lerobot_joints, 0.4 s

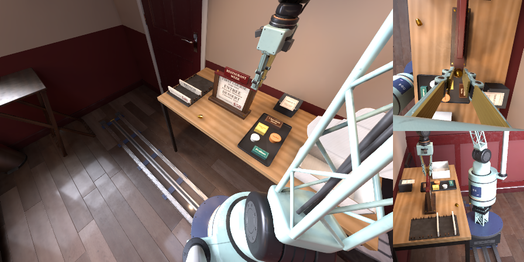R joints 17 15 116 0 48 -54, 602 -176 1081, 0 -1 -100, 60 -80 1, 25. Torso joints 55. Base. Camera 53 201 1475, 59 -7 -81, -12 -99 0
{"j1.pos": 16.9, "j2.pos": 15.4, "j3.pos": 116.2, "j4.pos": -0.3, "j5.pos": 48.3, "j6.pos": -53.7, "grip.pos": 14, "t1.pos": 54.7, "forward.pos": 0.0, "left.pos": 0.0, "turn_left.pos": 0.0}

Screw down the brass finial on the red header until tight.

{"j1.pos": 16.9, "j2.pos": 15.4, "j3.pos": 116.2, "j4.pos": -0.4, "j5.pos": 48.3, "j6.pos": -42.9, "grip.pos": 11, "t1.pos": 54.7, "forward.pos": -0.1, "left.pos": -0.1, "turn_left.pos": 0.0}
